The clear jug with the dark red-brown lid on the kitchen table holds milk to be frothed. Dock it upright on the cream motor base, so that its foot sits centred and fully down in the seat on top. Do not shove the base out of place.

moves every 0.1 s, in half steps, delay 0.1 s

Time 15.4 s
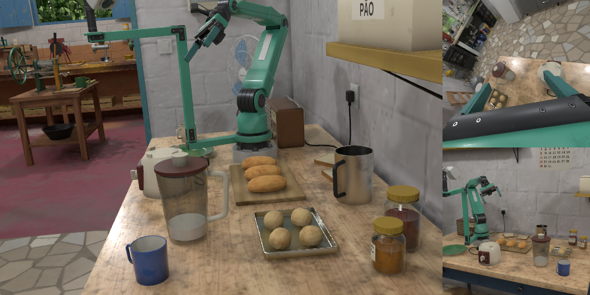C515 R484516596453558433444538573110

hold
R501504493501500497500
R504510482501498493497
R508520464504496486500
R512528446506496481494
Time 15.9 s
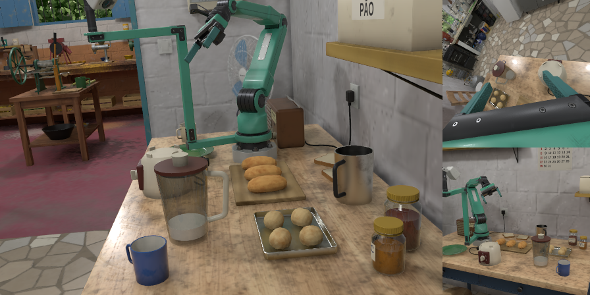C515 R485517594454559433444539573107

R514540425509494475500
R518550407512494471492
R521556394514496470500
R523560386515498472490
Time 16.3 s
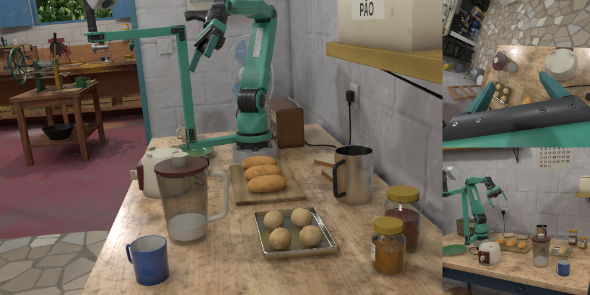C515 R487524581466569436448543574093

R524560383515500472500
R523562381517502473491
R523560381518504475500
R522562384519508476492
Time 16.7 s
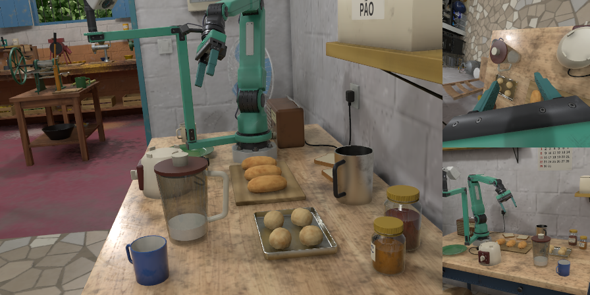C515 R491535560478580444456543579074

R522562384520510478500
R521562385520512478495
R521562385521512480500
R522562387522514482500
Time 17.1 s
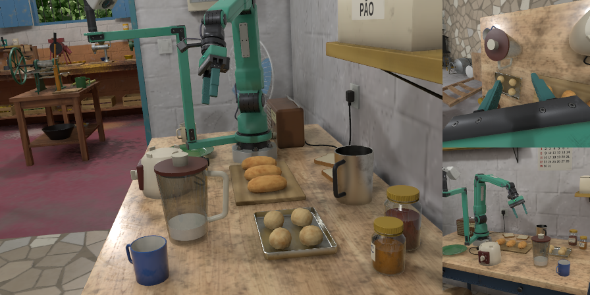C515 R494546540487589456467538586061

R520562388523516483500
R520564388523518483500
R520564392524518485500
R518564398523518488500
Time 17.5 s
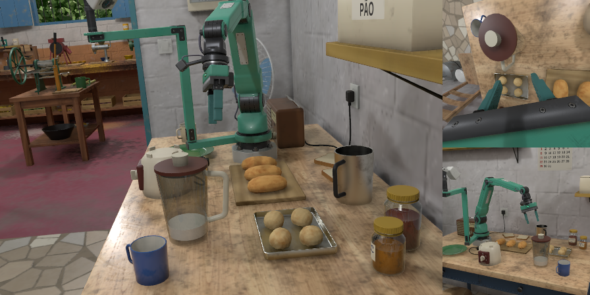C515 R497557521493595470479528594061

R516560406521518489500
R513554418520518491500
R511544435517516493500
R507534453513514495500
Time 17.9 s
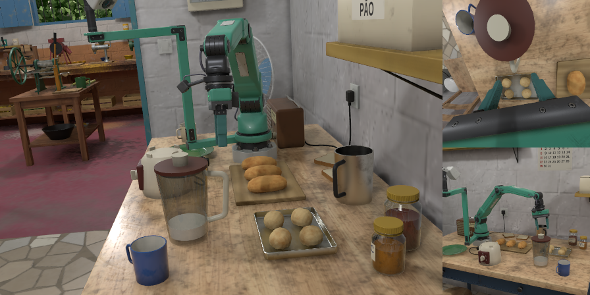C515 R500567505497599484491515598061

R505522470510508497500
hold
hold
hold
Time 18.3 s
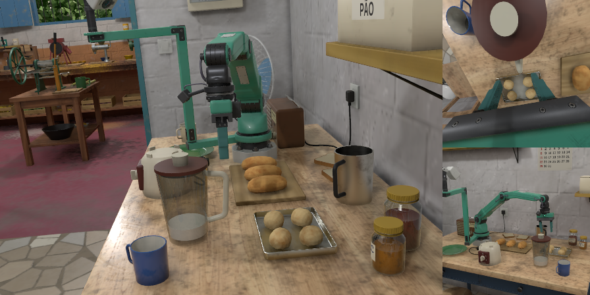C515 R501571500498600490496510599061

hold
R496512500502502499497
R492526502506502499500
R487550505511502499500
R485568506512502498482
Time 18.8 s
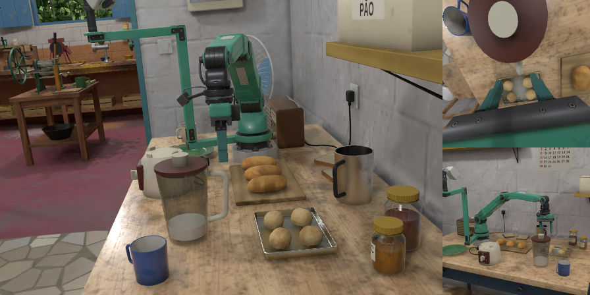C515 R500573500499600492497508600058

R488582507512502498500
R491588505511502499500
R496580505
R498564501
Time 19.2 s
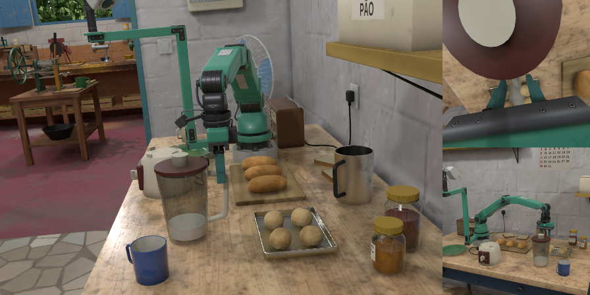C515 R498587501500600499498501600040

R500548500
R500534500500500500497
R500522500
hold
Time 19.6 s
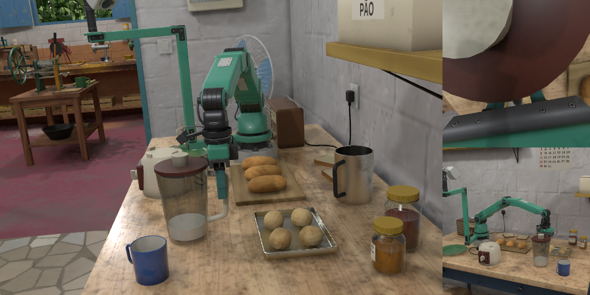C515 R498596501500600500498500600037

R500502500
R500500500500500500463
hold
hold
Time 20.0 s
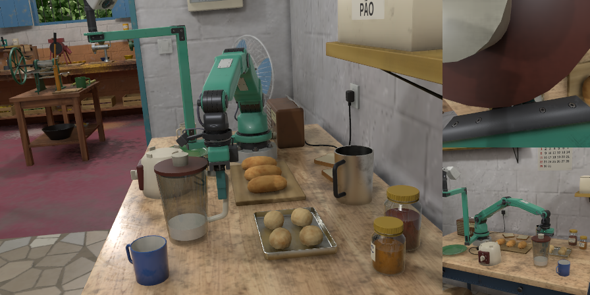C515 R498596501500600500498500600013

hold
hold
hold
R500484500
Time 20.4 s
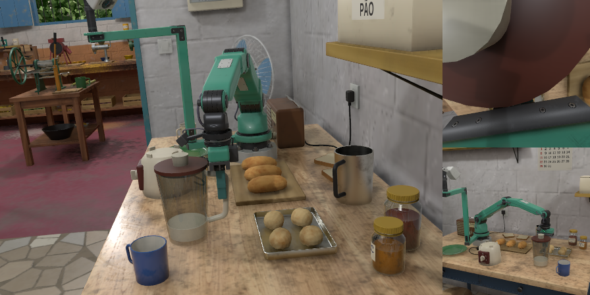C515 R498596501500600500498500600014

R500466500
R499436503
R498410505
R494386519498500501500
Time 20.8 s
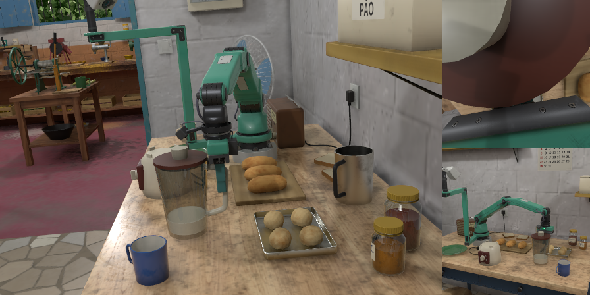C515 R498591502500600501498499600014

R488372533
R483374554
R479382572498502501500
R475396590
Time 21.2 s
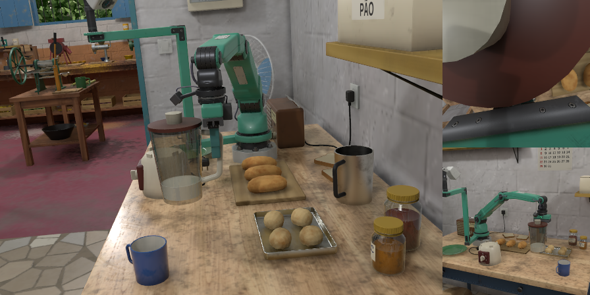C515 R496570508500600500499500600014

R472406601500504500500
R469422612
R468432614501504502500
R468446610500504500500
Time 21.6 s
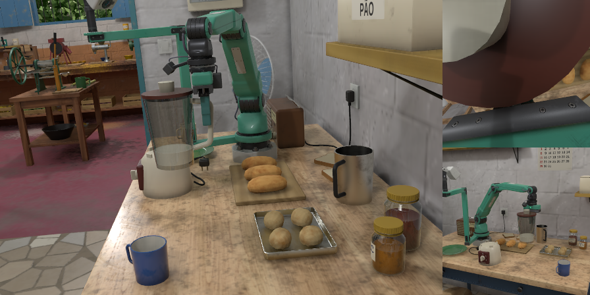C515 R491555526500600500501500600014

R473456598500506500500
R479470577
R483478554
R491488530498502501500
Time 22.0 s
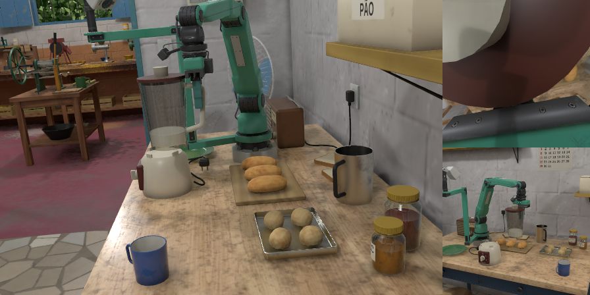C515 R486548542500600500504500600014

hold
hold
R500496500501500502500
hold
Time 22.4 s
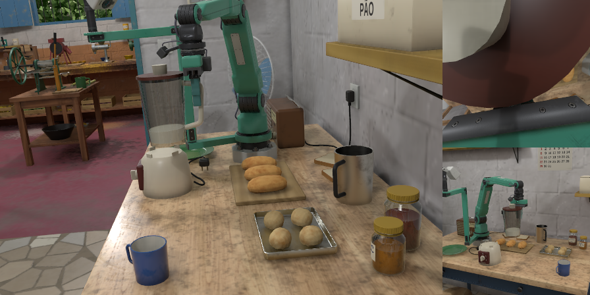C515 R486547545500600500505500600014

hold
R495498512499500503500
R492502527
R484508551499504503500
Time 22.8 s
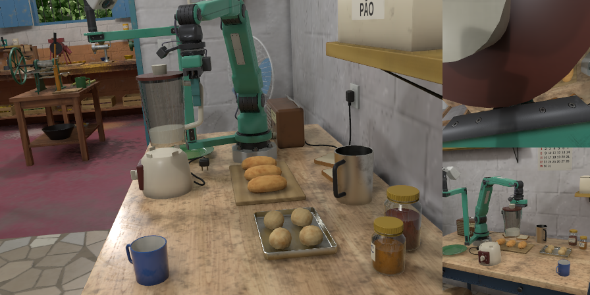C515 R485547546500600500504500600014

R479512572500508504500
R473516591500510504500
R472518601500512504500
R470522606502514504500
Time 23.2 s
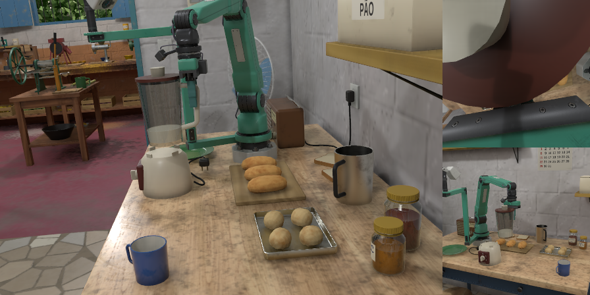C515 R482550559500600500509500600014

R469524604502516504500
R472528596502514504500
R477530580500512504500
R484532556502508504500
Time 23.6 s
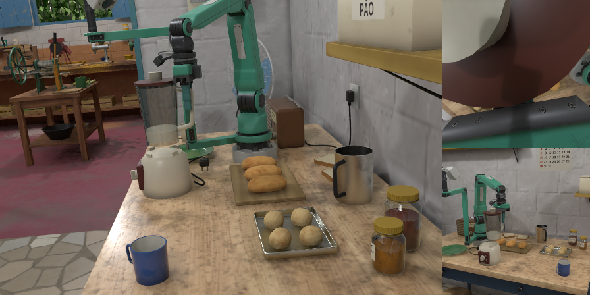C515 R477555576500600500518500598014

R491530534
R494528514
R497526506
R498524501
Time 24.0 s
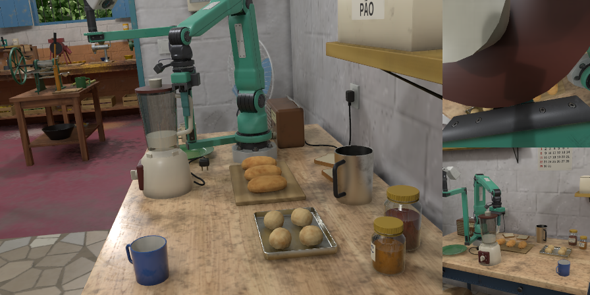C515 R475561582500600500520500598014

R500522500
R500514500
hold
hold
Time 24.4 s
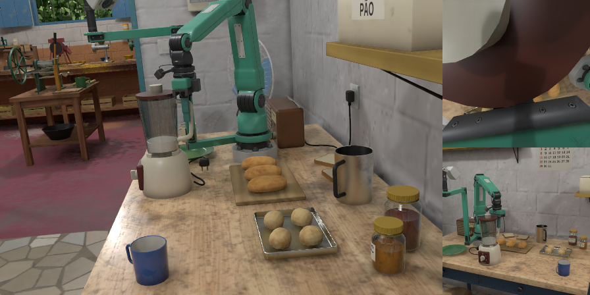C515 R475565582500600500520500598014

hold
hold
hold
hold
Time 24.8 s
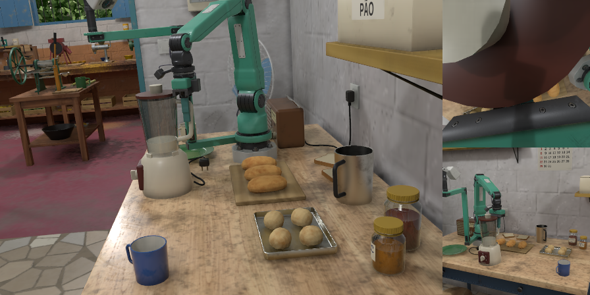C515 R475565582500600500520500598014

R500504500500500500522
hold
hold
hold
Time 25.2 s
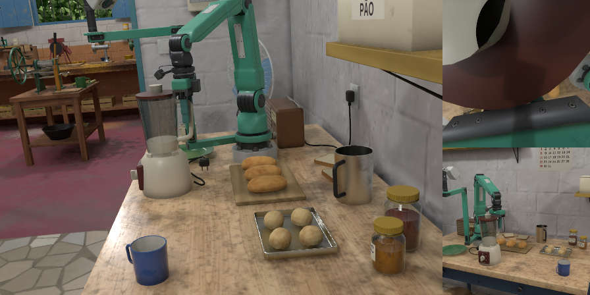C515 R475565582500600500520500598036

R500494500
R500482500
R502468499500500500512
R502452499
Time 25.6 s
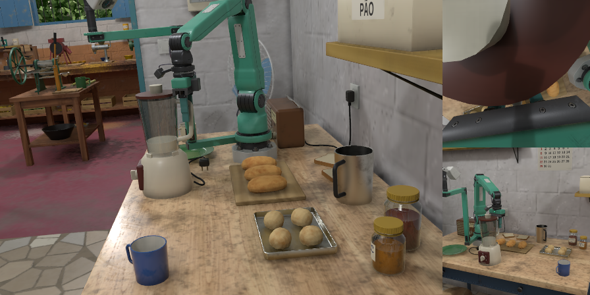C515 R475564582500600500520500598036

R505438497496498502525
R506424494489498508500
R510416493480496513508
R513410491475494518500
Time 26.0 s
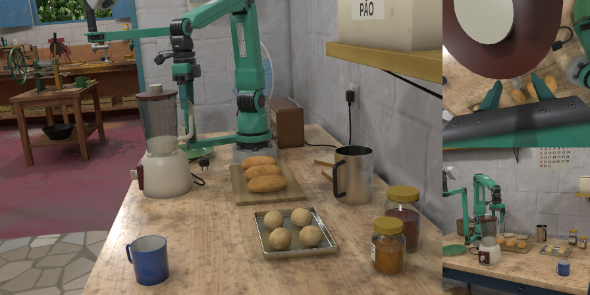C515 R476553582497600496519504598069

R517414489472494519500
R516424487472494519500
R516440487471494518500
R512456489473494517500
